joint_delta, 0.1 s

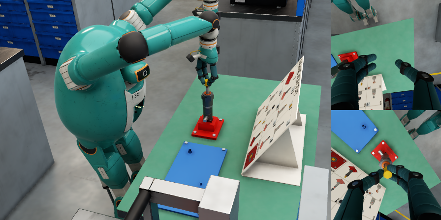R joints 125 45 -93 86 -57 85 103, 453 -46 1124, -3 3 -100, -76 65 4, 6, tips 0 -11 145, 12 11 146, -12 14 146. L joints 122 79 -88 109 -60 94 130, 394 232 1155, 0 -1 -100, 25 97 -1, 42, tips 0 30 146, 12 -29 147, -12 -30 147. Torso joints 482. Base. Camera 787 -1260 1849, -32 76 -56, 94 34 -7

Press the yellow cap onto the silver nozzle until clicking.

R489500498506495490497494t500521489i500484493m500479490 Lt500500500i500500500m500500500 B500500500
